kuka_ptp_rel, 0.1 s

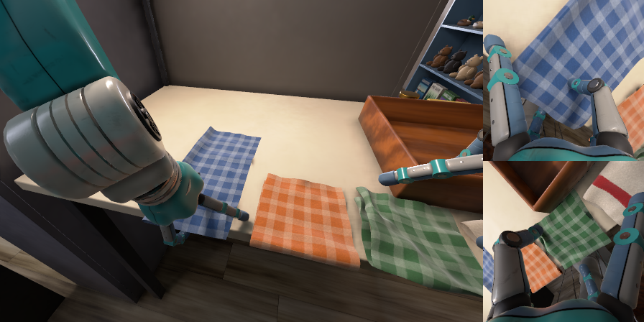R joints 108 49 -128 137 -130 52 123, 356 -202 109, 34 0 -94, -94 0 -34, 79, tips 0 -47 123, 96 0 108, 0 46 123, -96 0 109. L joints 87 32 -124 127 -146 66 137, 333 153 6, 40 1 -92, 92 2 40, 47, tips 0 18 123, 93 0 112, 0 -43 123, -92 0 112. Torso joints 527. Base. Head 14 40. Camera 158 21 280, 74 19 -65, 25 -97 0

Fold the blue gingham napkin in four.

R: GRIP(79.9)
L: PTP_REL {A1 0.04, A2 0.13, A3 0.03, A4 0.46, A5 -0.08, A6 0.31, A7 0.16}
L: GRIP(35.0)
L: SET_thumb({thumb_x 0.0, thumb_y -2.8, thumb_z 3.0})
L: SET_index({index_x 1.2, index_y 0.0, index_z -0.4})
L: SET_middle({middle_x 0.0, middle_y -5.7, middle_z 1.9})
L: SET_ring({ring_x -1.2, ring_y 0.0, ring_z -0.4})
